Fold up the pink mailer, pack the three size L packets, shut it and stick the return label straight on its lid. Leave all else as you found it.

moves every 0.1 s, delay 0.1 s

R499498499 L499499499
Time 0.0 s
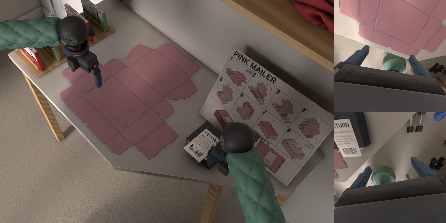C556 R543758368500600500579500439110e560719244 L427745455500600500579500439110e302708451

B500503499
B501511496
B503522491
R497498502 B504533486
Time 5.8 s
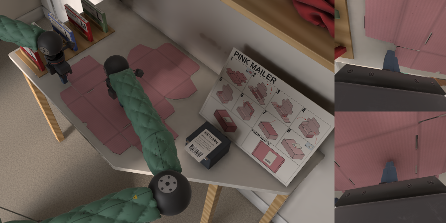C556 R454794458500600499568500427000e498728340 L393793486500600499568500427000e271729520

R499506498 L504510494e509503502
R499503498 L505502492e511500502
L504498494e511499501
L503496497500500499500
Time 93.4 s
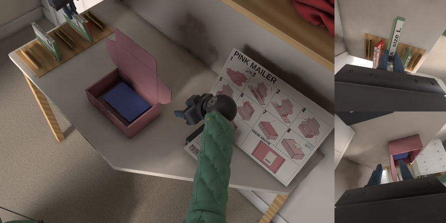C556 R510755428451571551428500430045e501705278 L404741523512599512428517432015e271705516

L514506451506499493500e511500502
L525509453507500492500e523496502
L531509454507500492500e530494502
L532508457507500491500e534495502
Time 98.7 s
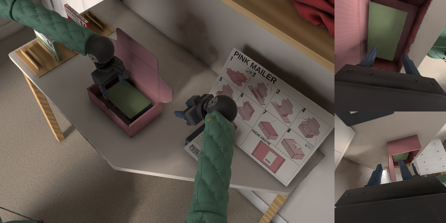C556 R510755428451571551428500430045e501704278 L445766462508600500429505430070e325707514

L467485534490501493500e446518515
L468490534489500491500e445520512
L468491533489500491500e444523510
L468491534489500490500e445525507
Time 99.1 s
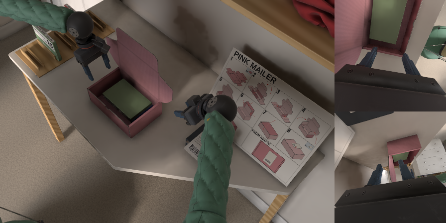C556 R510755428451571551428500430045e501705278 L431761477519597484429503430070e299715519

L469492536488500490500e446524504
L472492537488501490500e452523501
L480491540488501489500e462521499
L489490543488500489500
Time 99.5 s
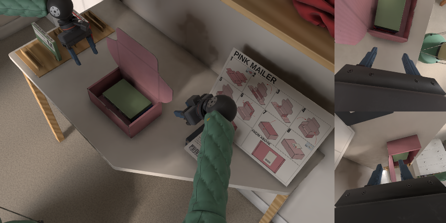C556 R510755428451571551428500430045e501705278 L420758491532589469429502430070e280722520

L501491545488500490500
L511491544488500490500
L521495533489500490500e515513503
L525498520492500492500
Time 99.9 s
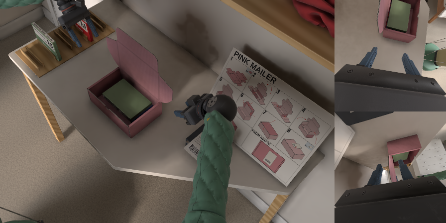C556 R510755428451571551428500430045e501705278 L423755512547575452429500430070e273731520

L517498508496500495500
L506498501
hold
hold
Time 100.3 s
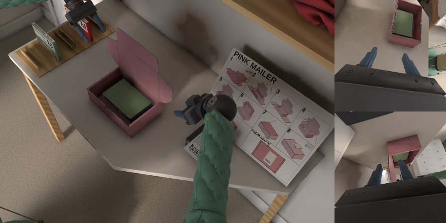C556 R510755428451571551428500430045e501705278 L428754514550571450429500430070e276732520

hold
hold
L501499498
hold
L500498498
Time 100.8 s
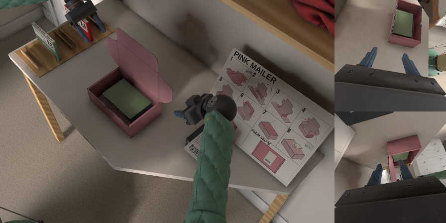C556 R510755428451571551428500430045e501705278 L428755514550571450429500430070e276732521

hold
hold
hold
R497499505500500500460 L505498495500500500460
R493499512500500500460 L512498491500500500460
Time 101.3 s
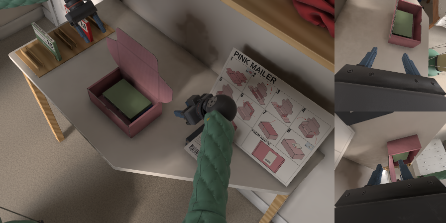C556 R509755429451571551428500430045e502705279 L429754513550571450429500430070e277732521

R490499519500500500460 L518499487500500500460
R489499521500500500463 L520499485500500500460
R489499517e501499523 L515498487500500500460e522499502
R491498510e501499517 L509497490e516498500
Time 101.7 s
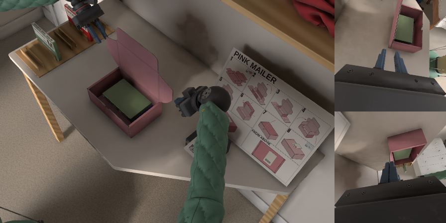C556 R506755437450571550429500430000e502704285 L436755508550571449429500430013e283732521

R493497505e501501512 L505497492
R494498503 L504498492
R492499498 L499499492
R489499493 L494499488
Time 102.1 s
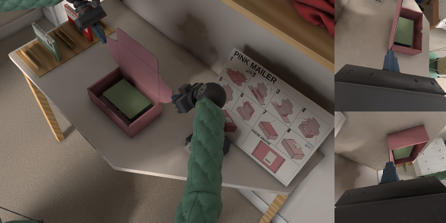C556 R503755438451571550428500430000e502702287 L438755506550571450429500430000e285731521

R483498491 L492498483
R481498491 L491498480
R477498493 L493498476
R473498495e499497500 L495498473e502499500
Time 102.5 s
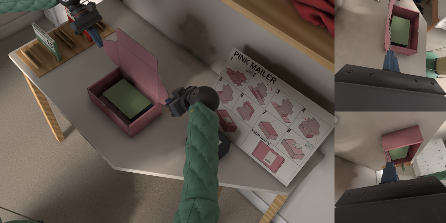C556 R496755435451571551428500430000e501702282 L434754499550571450429500430000e281731521

R471498499 L499498471e506497500
R471499504 L503498470
R472499510 L509498471
R473499515e502496521 L514499473
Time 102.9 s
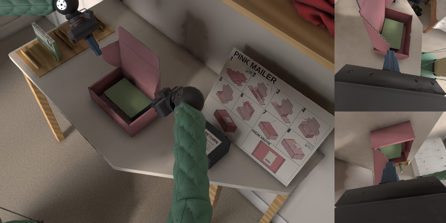C556 R484754436451571551428500430000e500700283 L435754487550571450429500430000e282730521

R478500518e501494524 L517499476
R483499517 L517499482
R489499512 L512499488
hold
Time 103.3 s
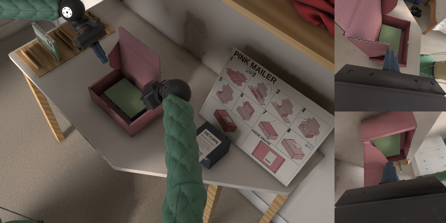C556 R477755443451571550428500430000e500697289 L441754480549571450429500430000e288729521

R505498490 L492498505
R513498479 L481498513
R521498476 L477498521
R525498478e502510488 L480498525e486504500
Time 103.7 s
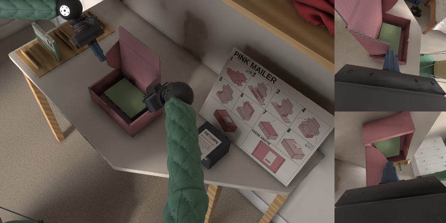C556 R482754437451571551428500430000e500699283 L436754485550571450429500430000e283730521

R528499483e502508493 L486499527e491503500
R529499489 L491499528e497504500
R528500501 L502500528e510505501
R526500513 L515499526e524504502
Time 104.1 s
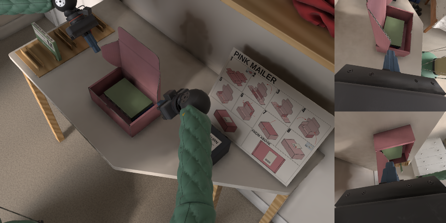C556 R494754433450571551428500430000e501701281 L432754497550570449429500430000e279731521

R523500523 L524500522e532502502
R518500525 L526500516e532499501
R509498516 L517499508e525502501
hold
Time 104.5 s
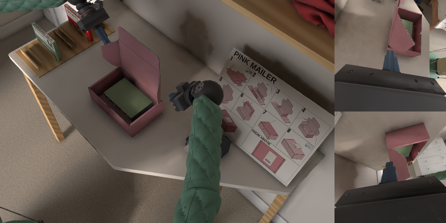C556 R502755443450571550429499430000e502702291 L442755505549571449428499430000e289731521

R499496498
hold
hold
hold
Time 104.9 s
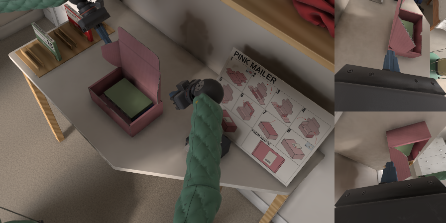C556 R502754442451571550428500430000e502701291 L442754504550571449429500430000e289731521

hold
R500498499 L500498500
hold
hold
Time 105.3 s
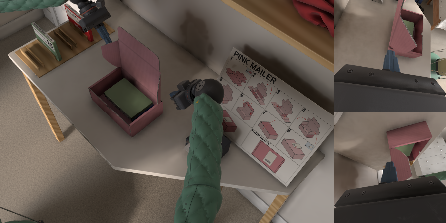C556 R502755443451571550428500430000e502701291 L442755505550571449429500430000e289731521

hold
R495498506500500500540 L507498494500501500540
R490497512500501500540 L513497489500501500540
R483498510500501500540 L511498483500500500540
R479498506501500500540 L506498477500500500540
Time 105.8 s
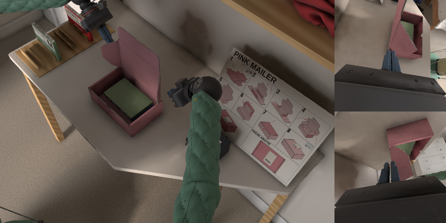C556 R499754446451571551428500431027e502701294 L446754502549571449428500431023e293731521

R478497506 L506497476500500500522e513500500
R480498509500500500500 L509497478e516498499
R485499510 L510498484
R489501510e499504518 L510500488
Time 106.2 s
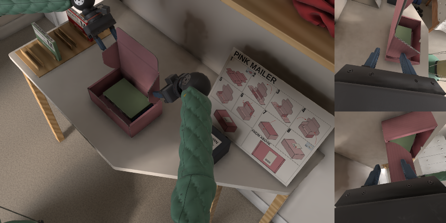C556 R492754449451571551428500430056e501698296 L448754494549571449428500431056e295729521

R493496511 L511496492
R494499509 L509499493
R496499505 L506499495
hold
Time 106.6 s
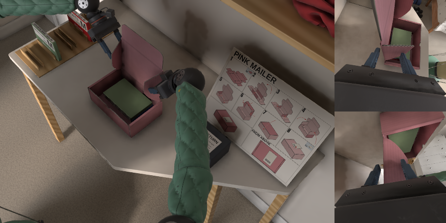C556 R488754454451571551428500430057e501698301 L453754490549571449428500431056e300729521

hold
hold
L500499499
hold
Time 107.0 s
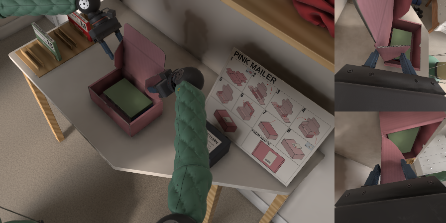C556 R488754454451571551428500430057e501698301 L453754490549571449428500431056e300729521

R499498499
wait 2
R499498499
hold
R499499500500500500460 L501498499501500500460
R499499504500500500460 L505499498501500500460
R498499508500500500460 L509499497500500500460
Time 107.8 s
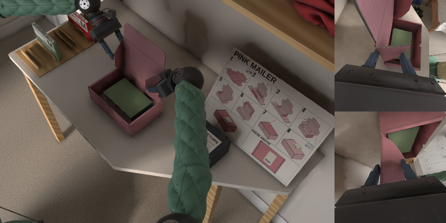C556 R487754455451571550428500430045e501698302 L454754490549571449428500431055e301729521

R498500506500501500460 L507499497500500500460
R499500502501501500490 L503499498500500500490
R499499499501500500483 L500499498500499499492
L500499498500499499492
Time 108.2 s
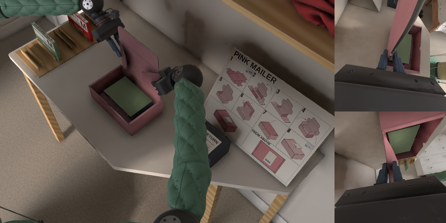C556 R487754457451570551428500431014e501698303 L456755490549571449428500431015e303729521

L499498498500500500492
L500498498500500500476
L500498498
hold
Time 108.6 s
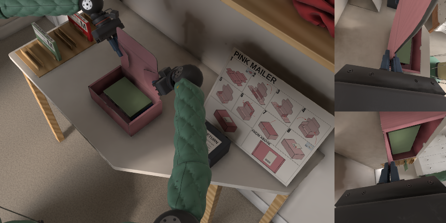C556 R487754457450571551429500430005e501698303 L456755490549570448427500431006e303730521

hold
L500498499500499500540
L500498499500499500540
L501498499501498500540
L500498499501498500540
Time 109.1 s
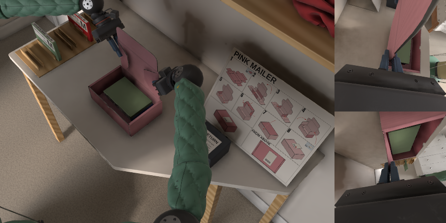C556 R487754457450571551428500430005e501698303 L456755490548571448427500431031e303730521

hold
hold
hold
hold
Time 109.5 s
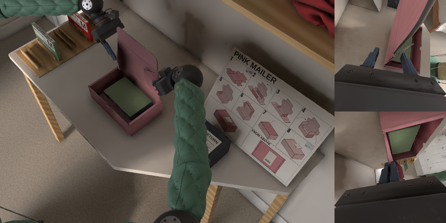C556 R487754457450570551428500430005e501698303 L456754490549571449428500431060e303729521

L494499505
L484499515500501500500e491505501
L481494527501502503500e495498500
L486486534502503509500e511488498
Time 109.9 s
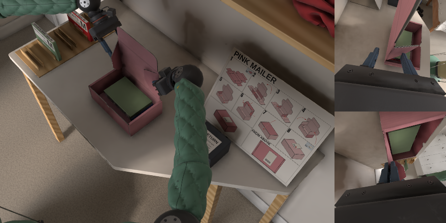C556 R487754457450570551428500430005e501698303 L452754495548571449427500431060e300730521

Re500503508 L497480532503504514500
L507475527504504516500
L512474517505504518500
L516475505506504518500
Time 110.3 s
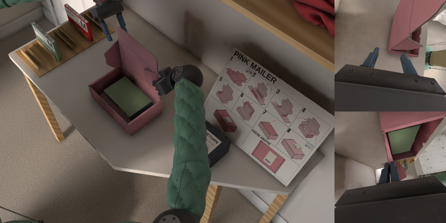C556 R487754457450570551428500430005e501698303 L452745509527582450425485436060e313719519

L519475493506504518500
L521476484505504518500
L523477479505504518500
L523478478505504518500e567477470
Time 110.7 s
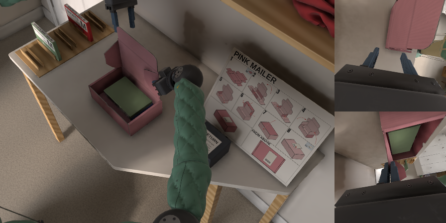C556 R487754457450570551428500430005e500698303 L461736504501589455427470439060e336708511

L523480476505504517500e565480467
L522484473505505517500e565486464
L519490473505504516500e560488463
L517494475504503514500e552483462
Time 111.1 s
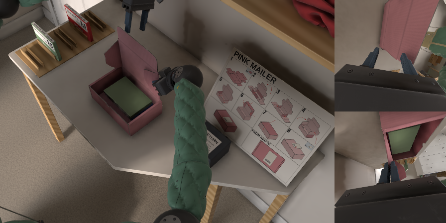C556 R487754457451570551428500430005e500697303 L470730494476589462433456441060e358698498

L514496477504503513500e546470456
L503496479503502509500e529467465
L489495481e505478486
L480499485e491493504
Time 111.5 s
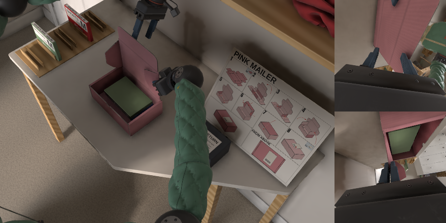C556 R487754456450570551428500430005e500697303 L473729485463586466437450440060e367686487

L479504485e490501508
R500499501499501500500 L481510485e492506509
L484517485e495509508
L488524489
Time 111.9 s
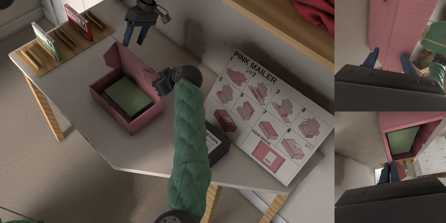C556 R487754456450571551429501429005e500698303 L465732478463586465437450440061e358682492

L491530492
L495523496
L497511499
hold
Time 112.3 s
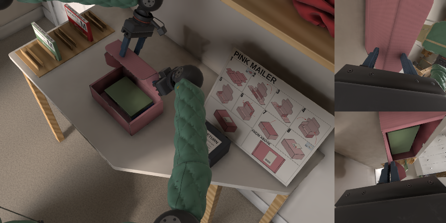C556 R487754457451570551429500430005e500698303 L463740476463586465437449441061e356685494

hold
R499498500499501500540 L498505499500501499500
R501499498499501500540 L498510498e508509499
R509499488499502500540 L497512498
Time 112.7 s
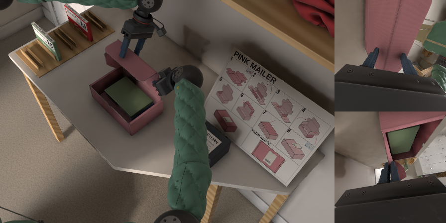C556 R487754457451570551429501430005e500698303 L463742476463586465437449441060e356686495

R517499476499503499540 L497510498
R519499466500504495528 L497510498
R516501460501504490500 L497509498502501498500
R511501461502505486500e494486464 L492507494506500493500
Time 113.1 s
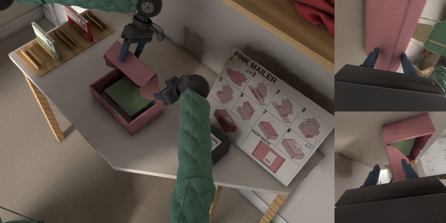C556 R495755443459573554425506434060e500697288 L462746475463587466436450441061e355687496

R505501465501505484500e491480469 L487506489511500488500
R500499468501506482500 L483506487513500485500
R501501467501506482500 L484509487514500485500e475487506
R503503468501505483500e493494472 L485511488513500485500e477488505
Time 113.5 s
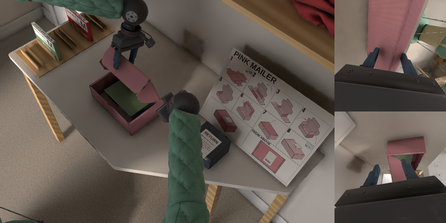C556 R497756428483579559424527441060e495686272 L456749470480596482429473434060e342680499

R504504468501505484500e497508471 L486513488513500485500e478490504
R505505468501506483500e499517470 L487515489513500485497e480492504
R504505470501506483500e501523471 L488515489513500486509
R505506469501505483500e501528471 L488516490513500486500
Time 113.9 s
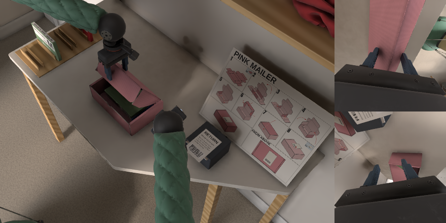C556 R500758415507579561429547448060e494692257 L451755465502600502427503432060e331674500

R506507468501505483500e499526472 L488518491513500486500
R506506468502506483500e496518474 L489519492513500485500
R506506470502506483500 L490519493512500486500
R506507471501506483500 L492520495512500486500
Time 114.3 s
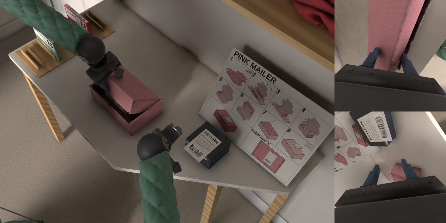C556 R503762401531572562438565455060e491701243 L447763461523595521430531435061e325669499

R507508471501506482500e498527478 L493520496512500487500
R508511473501506482500e499531481 L495513498508500492500
R510515476502506483500e499528486 L498504499
R510515484502505485500e501519493
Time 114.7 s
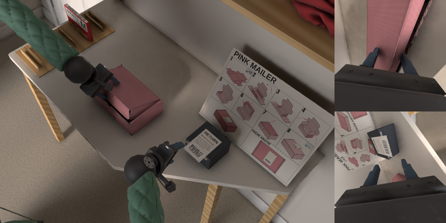C556 R507767390553560559453580461060e490712233 L445769460535588532435547440061e325669498

R508513490501504488500e503513500
R504509494500502493500e503509502
hold
hold
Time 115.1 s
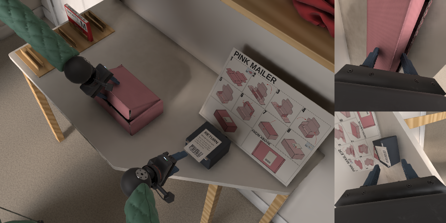C556 R509771387562553558461585464060e490716232 L446769460534588532435547440061e326668498

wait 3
R499498501
hold
R498498501
hold
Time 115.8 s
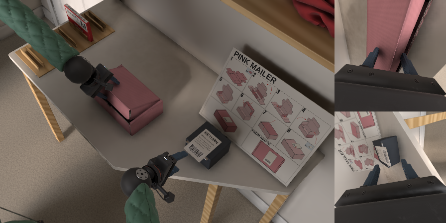C556 R509771387562553558461585464060e490716233 L446769460534588532435547440061e326668498

hold
hold
R507504508500500500470 L496501499495500505504
R516509515 L494503497490500511500
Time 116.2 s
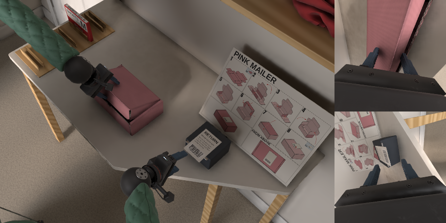C556 R510772388562553558461585464060e491716234 L445769459532590530434543439066e326669499

R519510519 L495505497487500514500
R518508518e510497524 L495506496486500514500e512515505
R515504516e509497521 L496506497487500513500
R512501512e507498518 L496506497489500512500
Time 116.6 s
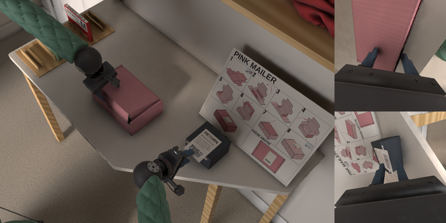C556 R519776396562553558461585464030e495715242 L444771458513598512428518433065e328673501

R506501506e504498512 L496507497490500511500
L497507498491500509500
L498506499495500506500
L498505500
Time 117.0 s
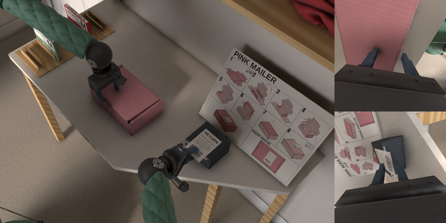C556 R520777398561553558461585464030e495714244 L443774457500600500427500432065e331679502

R499498500 L498506500
L498507500
hold
hold
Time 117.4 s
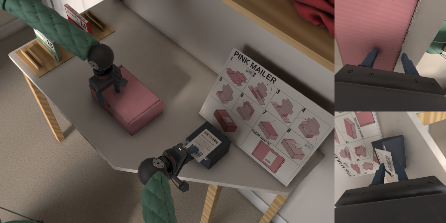C556 R521777398561553558461585464030e495714244 L443777457500600500427500432065e332680503

L499500500
hold
R499498500500500499470 L499498500
L499488503
L500478508e498495499
R498498500 L505474519500500499500e498495499
R498497500 L511476529e500501501
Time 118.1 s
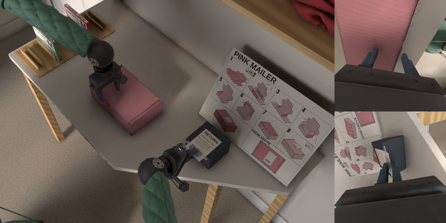C556 R521776398562552558462585464003e495714244 L443771460500600500427500432065e329678502

R496497498 L515483537501500499500e504507502
R495491497 L517488538e505508502
R495483496 L514491533501500499500e508508501
R495475497499500501500 L510492526e508506500
